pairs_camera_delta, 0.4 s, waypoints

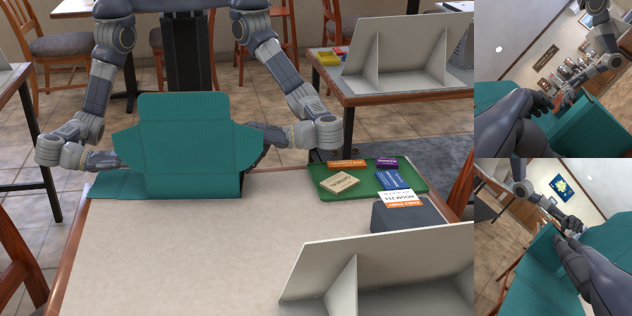R -255 65 1260, 60 74 32, 80 -54 -26, 29, tips 55 104 74, 27 143 97, 4 153 102, -17 145 98, -40 123 85. L -5 -7 1197, -71 66 27, 71 67 22, 81, tips 14 2 124, 21 -94 126, 4 -94 125, -13 -95 122, -27 -93 108. Base. Camera 1428, -4 -87 -50

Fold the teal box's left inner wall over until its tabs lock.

R: position x=+2 y=+8 z=+7 rotation rx=+0.0 ry=-1.6 rz=+1.3 grip=-16 thumb thumb_x=+0 thumb_y=+0 thumb_z=+1 index index_x=+7 index_y=-8 index_z=+8 middle middle_x=+0 middle_y=+1 middle_z=-1 ring ring_x=+0 ring_y=+0 ring_z=+0 little little_x=+0 little_y=-4 little_z=+5 | L: position x=-8 y=+2 z=+1 rotation rx=-0.2 ry=-0.1 rz=+0.2 grip=-1 thumb thumb_x=+1 thumb_y=-3 thumb_z=+0 index index_x=+0 index_y=+0 index_z=+0 middle middle_x=+0 middle_y=+0 middle_z=+0 ring ring_x=+0 ring_y=+0 ring_z=+0 little little_x=-1 little_y=-3 little_z=-1 | base forward=+0 left=+0 turn_left=+0.0
